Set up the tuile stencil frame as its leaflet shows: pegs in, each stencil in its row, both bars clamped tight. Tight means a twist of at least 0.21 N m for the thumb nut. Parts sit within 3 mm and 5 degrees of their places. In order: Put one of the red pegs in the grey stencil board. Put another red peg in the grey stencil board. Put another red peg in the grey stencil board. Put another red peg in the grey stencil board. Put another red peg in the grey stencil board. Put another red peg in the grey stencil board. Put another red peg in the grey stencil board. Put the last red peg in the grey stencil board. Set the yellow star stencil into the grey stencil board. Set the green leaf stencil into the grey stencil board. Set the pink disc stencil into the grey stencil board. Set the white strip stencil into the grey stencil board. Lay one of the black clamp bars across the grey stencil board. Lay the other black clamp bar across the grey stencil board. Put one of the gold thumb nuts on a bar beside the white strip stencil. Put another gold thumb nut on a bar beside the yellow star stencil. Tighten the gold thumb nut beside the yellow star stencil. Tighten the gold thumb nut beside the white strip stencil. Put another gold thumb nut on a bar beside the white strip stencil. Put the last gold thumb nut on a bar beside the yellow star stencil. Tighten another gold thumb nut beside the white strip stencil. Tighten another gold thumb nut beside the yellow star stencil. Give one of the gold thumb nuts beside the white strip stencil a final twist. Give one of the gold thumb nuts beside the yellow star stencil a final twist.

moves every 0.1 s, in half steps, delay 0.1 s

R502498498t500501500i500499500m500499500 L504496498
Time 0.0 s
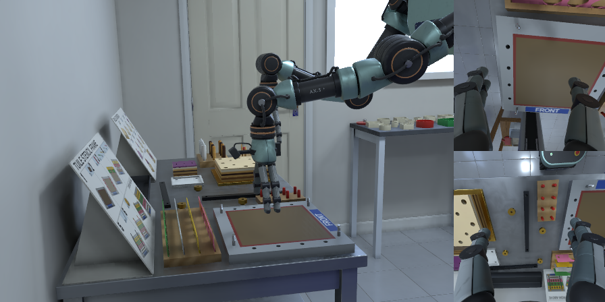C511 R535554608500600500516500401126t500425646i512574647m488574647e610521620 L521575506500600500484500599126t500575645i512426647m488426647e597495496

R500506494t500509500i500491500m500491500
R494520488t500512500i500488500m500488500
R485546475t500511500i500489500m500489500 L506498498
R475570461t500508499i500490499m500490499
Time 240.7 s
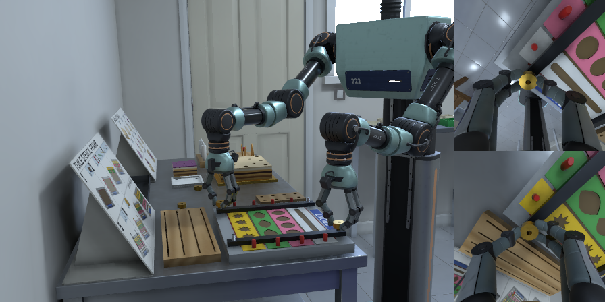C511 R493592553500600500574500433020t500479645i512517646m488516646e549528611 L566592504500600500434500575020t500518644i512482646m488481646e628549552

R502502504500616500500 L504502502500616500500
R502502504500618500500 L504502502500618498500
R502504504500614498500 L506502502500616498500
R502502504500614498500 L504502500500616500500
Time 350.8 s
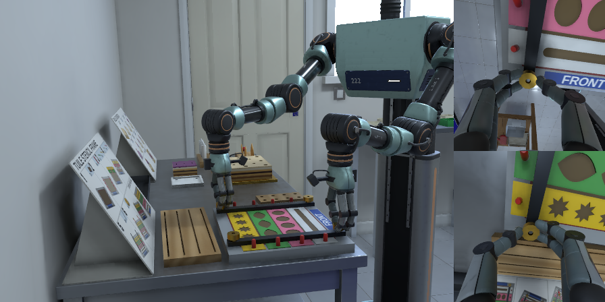C511 R494593554500600500525500403019t500482645i512517646m488519647e549524611 L566592504500600500490500599020t500518645i512482647m488482646e629548552

R500496502500612500500 L500498500500614500500
R500496502500606500500 L500498500500608500500
R500494504500568502500 L500498500500568500500
R500496504500530502500 L500498500500528500500
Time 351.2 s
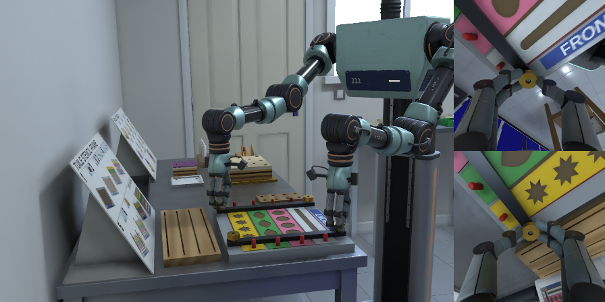C511 R494593554500600500452500412019t500482645i512517646m488519647e549524611 L566592504500600500561500579019t500518645i512482647m488482646e629548552

hold
hold
R498496504500512500500
R498496504500524500500
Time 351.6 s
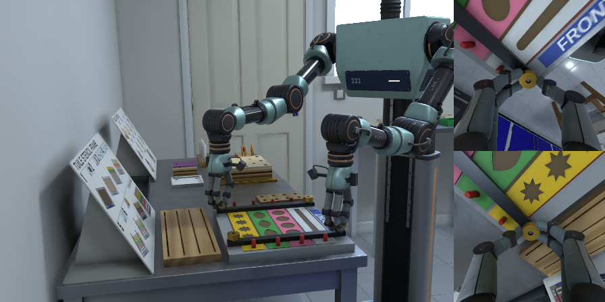C511 R494593554500600500446500416019t500482645i512517646m488519647e549524612 L566592504500600500565500576019t500518645i512482647m488483646e629548552

R500496504500530500500
R500494504500532500500
R498496504500532500500
R498496506500532500500
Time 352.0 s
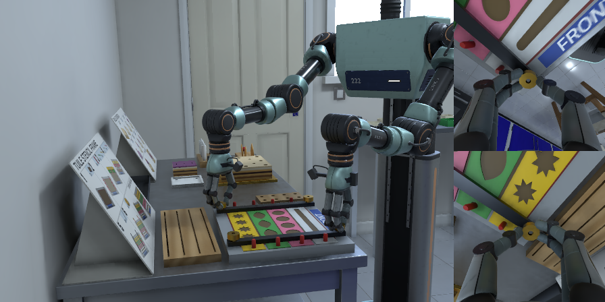C511 R494593554500600500429500429019t500482645i512517646m488519647e549524611 L566592504500600500565500576019t500518645i512482647m488483646e629548552

R500494506500532502500
R500496506500530502500
R498496506500518500500
hold
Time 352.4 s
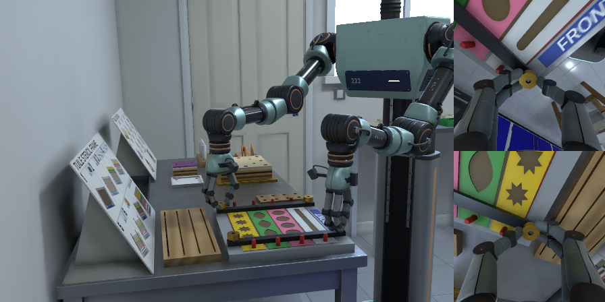C511 R494593554500600500416499445019t500482645i512517646m488519647e549525612 L566592504500600500565500576019t500518645i512482647m488483646e629548552

hold
R500496506500534500500
R500496506500560500500
R500496506502550500500
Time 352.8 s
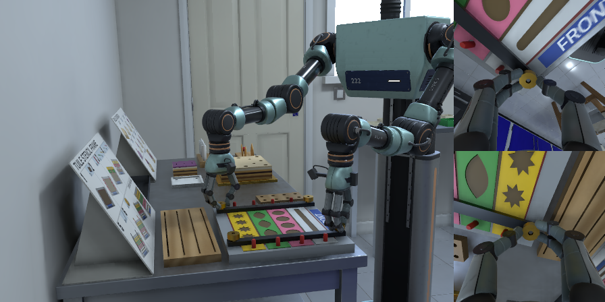C511 R494593554500600499409500459019t500482645i512517646m488519647e549524612 L566593504500600500565500576019t500518645i512482647m488483646e629548552

hold
hold
hold
R500496506500516500500
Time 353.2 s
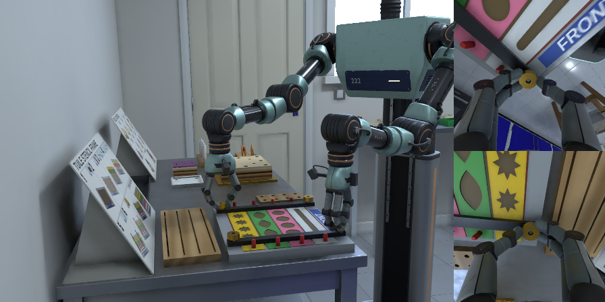C511 R494593553500600500404500473019t500482645i512517646m488519647e549524611 L566592504500600500565500576019t500518645i512482647m488483646e629548552

R500496506500530500500t500526487i500479491m500477491
R500496506500524500500
hold
hold
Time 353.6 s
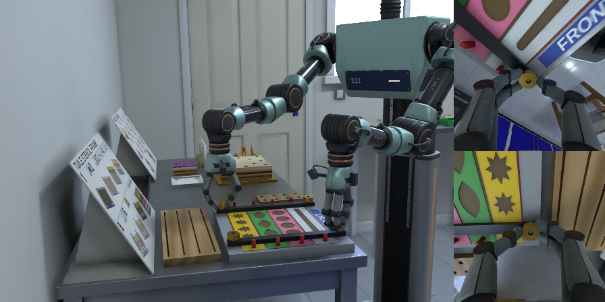C511 R494593553500600500401500486019t500482645i512517646m488519647e549524611 L566592504500600500565500576019t500518645i512482647m488483646e629548552

R500496506500518500500 L498496502500520500500
R500496506500530500500 L500496502500536500500
R500496506500524500500 L500498502500528502500
hold
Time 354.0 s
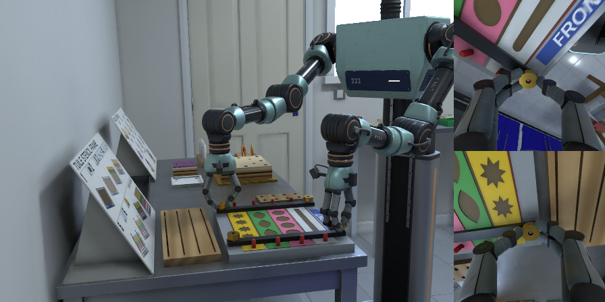C511 R494593553500600500400500499019t500482645i512517646m488519647e549524611 L566592504500600500576500565019t500518645i512482647m488483646e629548552

L498496502500502500500
hold
hold
L500496502500526500500
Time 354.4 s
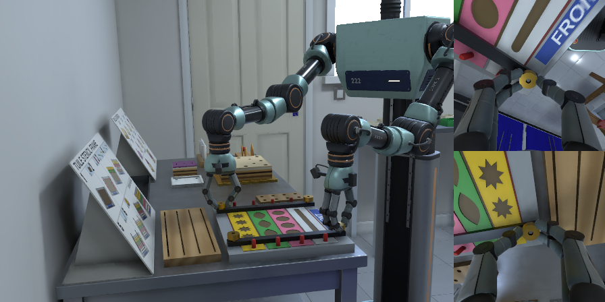C511 R494593553500600500400500500019t500482645i512517646m488519647e549524611 L566592504500600500578500563019t500518645i512482647m488483646e629548552

L500496502500550500500
L500498502500540500500
hold
hold
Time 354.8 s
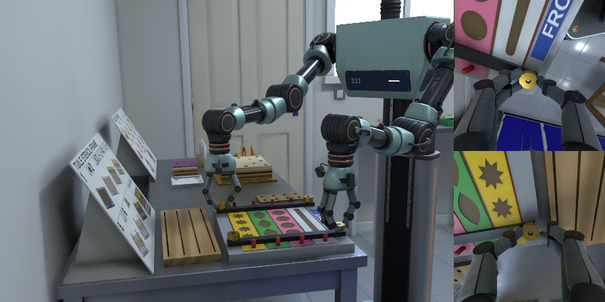C511 R494593553500600500400500500019t500482645i512517646m488519647e549524611 L566593504500600500590500543019t500518645i512482647m488483646e629548552

hold
L500496502500532502500
L500496502500558502500
L500498502500546500500
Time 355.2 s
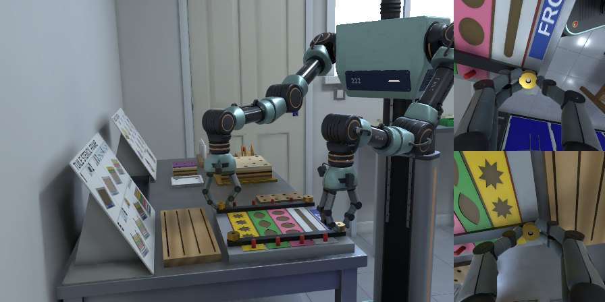C511 R494593553500600500400500500019t500482645i512517646m488519647e549524611 L566592504500600500596500530019t500518645i512482647m488483646e629548552

hold
hold
hold
L500496502500522500500
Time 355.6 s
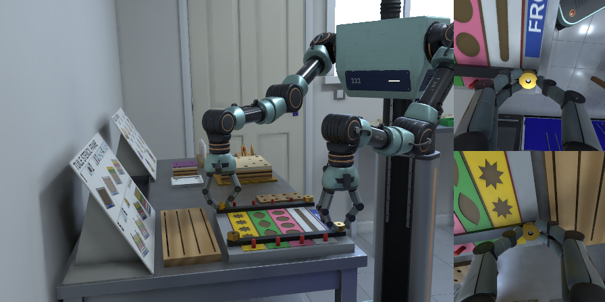C511 R494593553500600500400500500019t500482645i512517646m488519647e549524611 L566593504500600500599500516019t500518645i512482647m488483646e629548551

L500496502500540500500
L500498502498532500500
hold
hold
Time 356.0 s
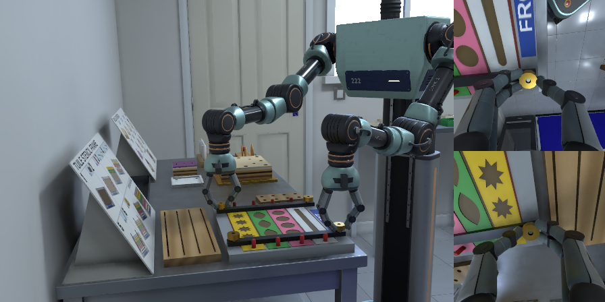C511 R494593553500600500400500500019t500482645i512517646m488519647e549524611 L566593503500600500600500497019t500518645i512482647m488483646e629548551

hold
L500496502500516500500
L500496502500530500500
L500496502500524500500
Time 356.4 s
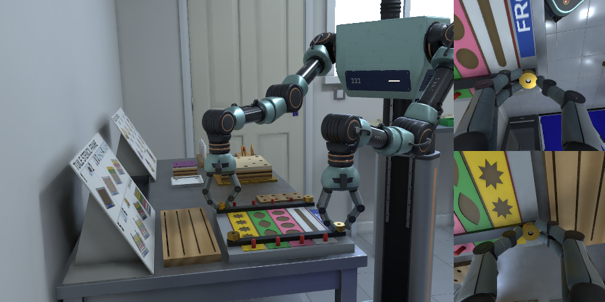C511 R494593553500600500400500500019t500482645i512517646m488519647e549524611 L566592503500600500600500490019t500518645i512482647m488483646e629548552

L500496504500510500500
hold
hold
L500498502500516500500
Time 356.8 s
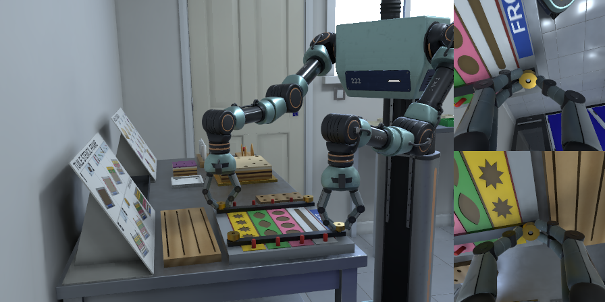C511 R494593553500600500400500500019t500482645i512517646m488519647e549524611 L566592503500600500599500483019t500518645i512482647m488483646e629548552

L500498502500530500500
L500496502500524500500
hold
hold
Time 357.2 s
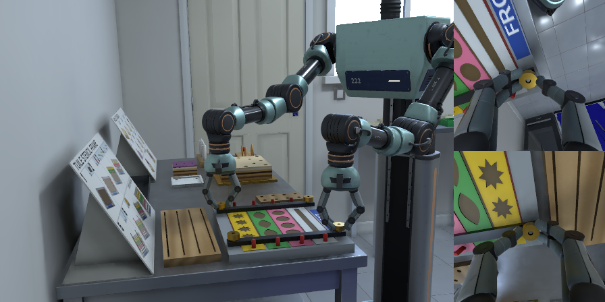C511 R494593553500600500400500500019t500482645i512517646m488519647e549524611 L566593503500600500595500470019t500518645i512482647m488483646e629548551

Rt500520491i500484493m500482493 Lt500480491i500517494m500514495
Rt500507497i500494498m500494498 Lt500493498i500506499m500505499
Rt500499500i500501500m500501500 Lt500501500i500499500m500499500
Rt500498500i500502500m500502500 Lt500502500i500498500m500498500
Rt500498500i500504500m500503500 Lt500502500i500497500m500497500
Rt500497500i500504500m500505500 Lt500503500i500496500m500496500
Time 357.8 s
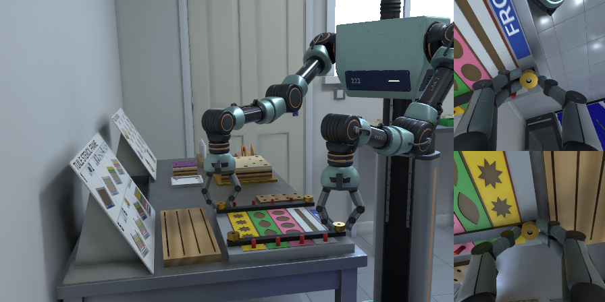C511 R494592554500600500400500501024t500478645i512519646m488520647e549524611 L566592503500600500595500470025t500522646i512480647m488481646e629548551

Rt500494500i500509500m500506500 Lt500507499i500493499m500492500
Rt500494500i500507500m500505500 Lt500507499m500494500
Rt500496500 Lt500504500
R504496504t500499500i500501500 Li500499500
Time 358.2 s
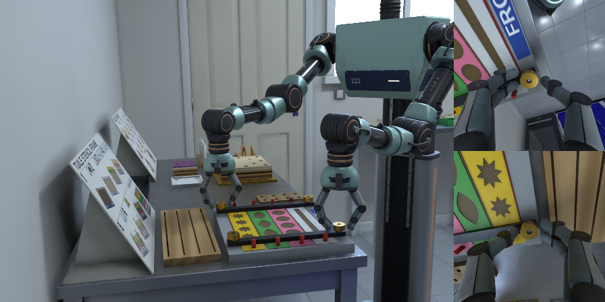C511 R494592554500600500400500501037t500472645i512526646m488526647e549524611 L566592503500600500595500470037t500528645i512474646m488474646e628548551

hold
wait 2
L504500502t500498499
L504500504t500490498i500506499m500506499
Lt500496500i500503500m500503500
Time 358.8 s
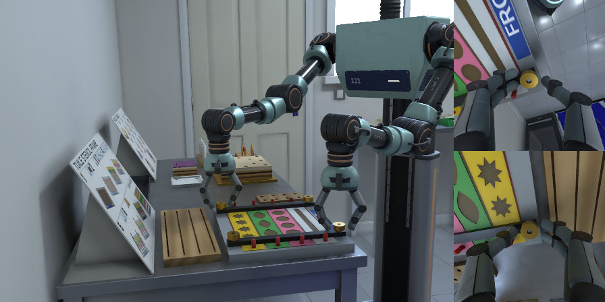C511 R494592554500600500400500501038t500472645i512527646m488527647e549524612 L566592504500600500595500470038t500528646i512473646m488474646e629548551

Lt500492498i500506499m500506499
Lt500482494i500515496m500515496
Lt500497500i500502500m500502500
Lt500503501i500497501m500497501
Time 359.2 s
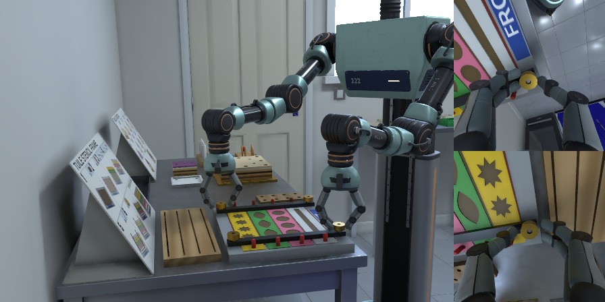C511 R494592554500600500400500501038t500472645i512527646m488527647e549524611 L566593504500600500595500470022t500519644i512480645m488480645e629548552

Lt500491497i500505499m500506498
Lt500478490i500516494m500517494
Lt500470484i500524490m500524490
Li500522491
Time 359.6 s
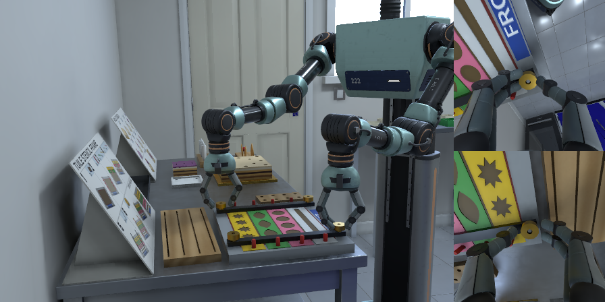C511 R494592554500600500400500501038t500472645i512527646m488527647e549524611 L567593504500600500595500470020t500518644i512482645m488481645e629548552

Lt500471485i500522491m500523491
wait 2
L502496500500532500500
L502496500500558500500
L500496502500546500500
L500496502
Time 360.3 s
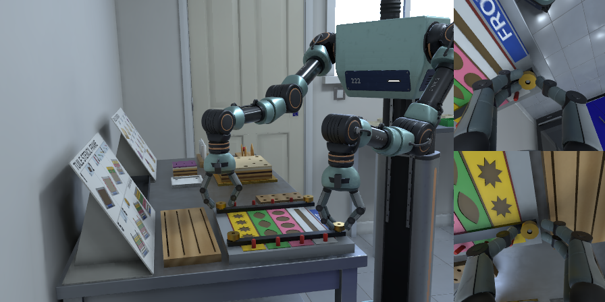C511 R494592554500600500400500501038t500472645i512527646m488527647e549524611 L567593504500600500587500451019t500518644i512482645m488481645e629549552

hold
hold
Lt500485494i500512496m500512496
Lt500499500i500501500m500501500
Lt500501500i500499500m500499500
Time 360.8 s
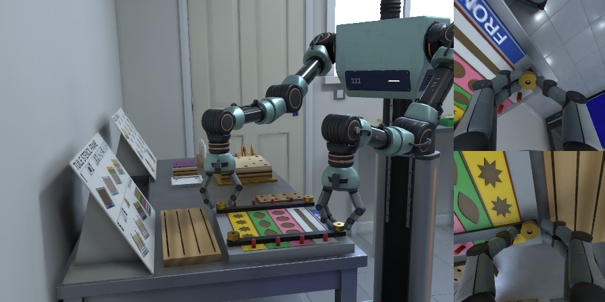C511 R494592554500600500400500501038t500472645i512527646m488527647e549524611 L566593504500600500584500445020t500519644i512482645m488481645e629548551

Lt500502500i500497500m500497500
Lt500502500i500497500m500496500
Lt500504500i500495500m500495500
Lt500506500i500495500m500495500
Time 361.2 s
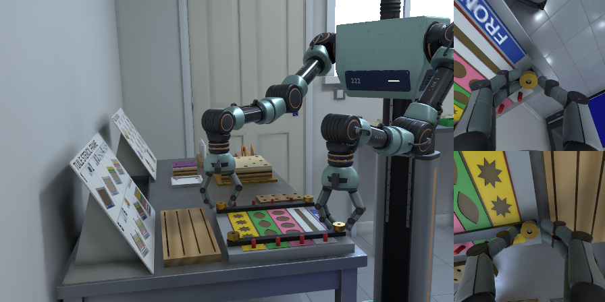C511 R494592554500600500400500501038t500472645i512527646m488527647e549524612 L566592504500600500584500445027t500522645i512479646m488478646e629548551

Li500496501m500496501
Lt500503501i500497501
hold
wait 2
R504484502 L502486502
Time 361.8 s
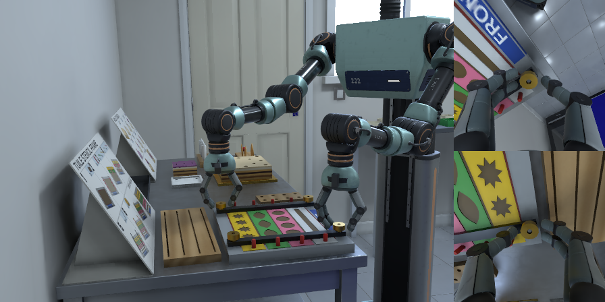C511 R494592554500600500400500501038t500472645i512527646m488527647e549524612 L566592504500600500583500445038t500528646i512474647m488473647e629548551

R504462502 L502464502
R504436502 L498436498498500504500
R504414504 L490412492494500508500
R504410504 L484410487492500510500
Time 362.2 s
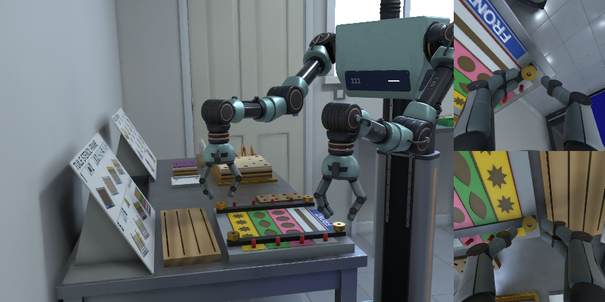C511 R494583554500600500400500501038t500472645i512527646m488527647e550525612 L566584503498600499583501445038t500528646i512474647m488473647e628548551

R502422502 L480420485492500510500
R502450502 L486448488494500506500
R502478502 L494476494
L500494500
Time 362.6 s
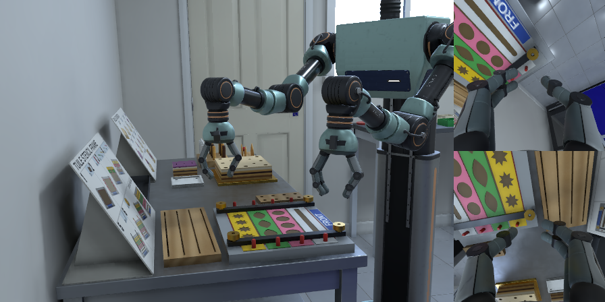C511 R494570554500600500400500501038t500472645i512527646m488527647e549524611 L562570500493600494583502445038t500528646i512474647m488473647e624544549

hold
hold
L502498502500500502500
hold
hold
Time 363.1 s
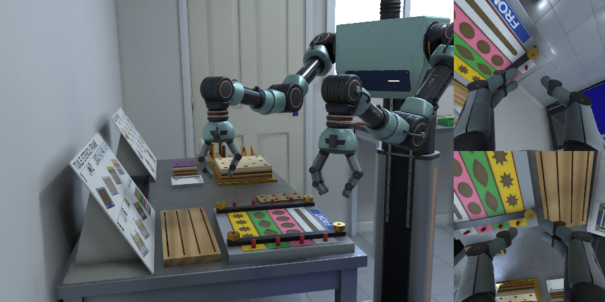C511 R494570554500600500400500501038t500472645i512527646m488527647e549523611 L562570500493600494583503445038t500528646i512474647m488473647e624544549

hold
hold
hold
hold
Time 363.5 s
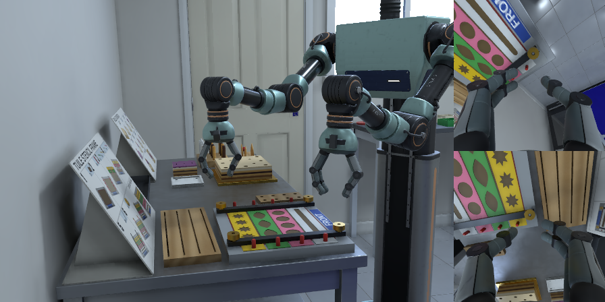C511 R494570554500600500400500501038t500472645i512527646m488527647e549523611 L562570500492600494583503445038t500528646i512474647m488473647e624544549

hold
hold
hold
hold
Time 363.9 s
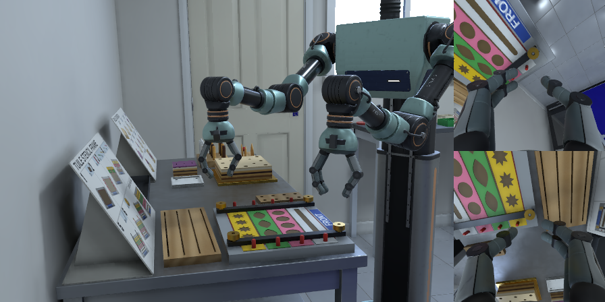C511 R494570554500600500400500501038t500472645i512527646m488527647e549523611 L562570500492600494583503445038t500528646i512474647m488473647e624544549

done
